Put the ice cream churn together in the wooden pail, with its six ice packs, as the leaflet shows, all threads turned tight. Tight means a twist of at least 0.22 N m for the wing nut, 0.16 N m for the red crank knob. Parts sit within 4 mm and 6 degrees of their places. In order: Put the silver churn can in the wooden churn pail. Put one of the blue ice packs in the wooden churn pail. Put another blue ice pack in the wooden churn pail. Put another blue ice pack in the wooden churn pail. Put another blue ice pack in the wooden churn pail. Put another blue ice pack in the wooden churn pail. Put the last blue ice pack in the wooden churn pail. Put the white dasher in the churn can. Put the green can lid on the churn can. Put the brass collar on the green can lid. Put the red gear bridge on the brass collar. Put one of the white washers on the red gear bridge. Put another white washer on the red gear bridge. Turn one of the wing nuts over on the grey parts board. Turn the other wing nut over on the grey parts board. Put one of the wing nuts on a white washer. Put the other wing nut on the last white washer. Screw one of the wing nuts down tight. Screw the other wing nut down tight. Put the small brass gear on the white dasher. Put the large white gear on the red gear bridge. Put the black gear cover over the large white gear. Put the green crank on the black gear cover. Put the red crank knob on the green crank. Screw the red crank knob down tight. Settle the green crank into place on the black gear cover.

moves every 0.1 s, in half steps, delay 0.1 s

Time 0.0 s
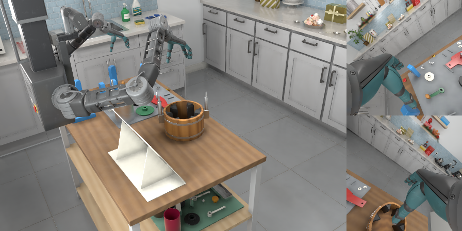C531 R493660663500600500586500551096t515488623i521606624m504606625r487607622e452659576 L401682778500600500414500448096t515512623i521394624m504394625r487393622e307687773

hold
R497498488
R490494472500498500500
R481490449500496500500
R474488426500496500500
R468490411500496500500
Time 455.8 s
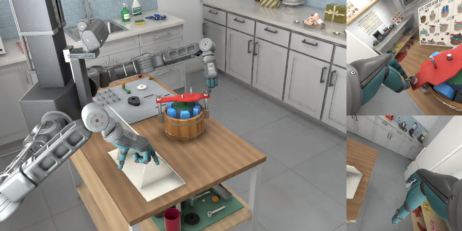C531 R458669466499600500600501509072t515488623i516605624m507544575r490540566e364666430 L532697645502600496490504599006t516468624i517439626m506456567r490459560e448674685

Li499500500m500501505r500500504
Lr500500503
Lm500500502
hold
Lm500500501
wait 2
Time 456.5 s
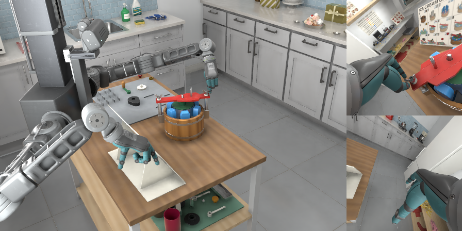C531 R458669466499600500600501509072t515488623i516605624m507544575r490540566e364666430 L532697645502600496490504599005t515468624i516438626m506457574r490460566e448674685

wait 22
L500492500t500507500i500493500
L501484502t500512500i500489500
L501472502
L498462501501498502500i499494500
L485462504503494503500
L469470509505490503500
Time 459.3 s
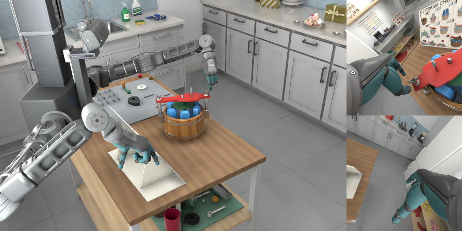C531 R458669466499600500600501509072t515488623i516605624m507544575r490540566e364666430 L531690645501600497489503599022t515479624i515427626m506457574r490460566e448671684

L466492512505490503500
L474514510505492503500e472504531
L487522504
L496518501500498500500
L500510500
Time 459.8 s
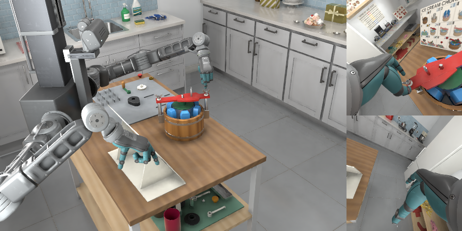C531 R458669466499600500600501509072t515488623i516605624m507544575r490540566e364666430 L525691648500600501482499598023t515480624i515427626m506457574r490460566e443672691

hold
hold
hold
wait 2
L500512500
L501522502
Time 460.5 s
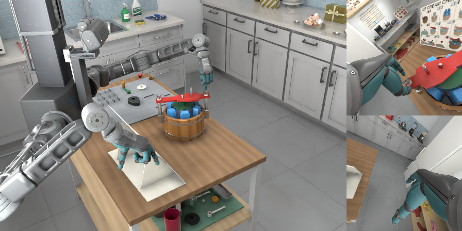C531 R458669466499600500600501509072t515488623i516605624m507544575r490540566e364666430 L525692648500600501482499598023t515480624i515427626m506457574r490460566e443672691

L501524502
L499522502
L490514507
L482504516
L484500525
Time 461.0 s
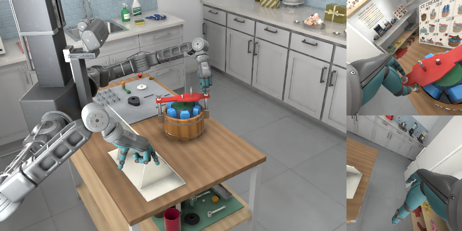C531 R458669466499600500600501509072t515488623i516605624m507544575r490540566e364666430 L523697650500600501482499598023t515480624i515427626m506457574r490460566e440675694

L495500533
L510502533
L519502528i501505499
L528500519i500506499
L537498506i499505499
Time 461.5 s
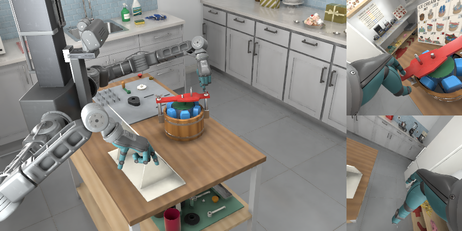C531 R458669466499600500600501509072t515488623i516605624m507544575r490540566e364666430 L524697656500600500482500598024t515480624i516425626m506457574r490460566e440675694

L535498492i499504499
L527500480
L516502470i499498500
L506502465i498496501
L492502467i498494501e497496505
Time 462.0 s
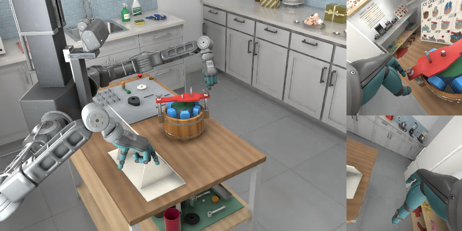C531 R459669466499600500600501509072t515488623i516605624m507544575r490540566e364666431 L531697652500600501482499598020t515480624i515432624m506457574r490460566e446674687

L479502471i499494501e488498516
L470500484i500494501e481504522
L467500493i500495501
L469502509
L475502520
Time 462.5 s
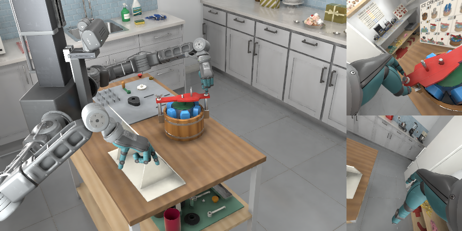C531 R459669466499600500600501509072t515488623i516605624m507544575r490540566e363665430 L524697649500600501481499598025t515480624i514423626m506457574r490460566e441674693

L483500528i501502500
L495500533i502504499
L510502533i502506499
L520502527i501508499
L530500518i500509499
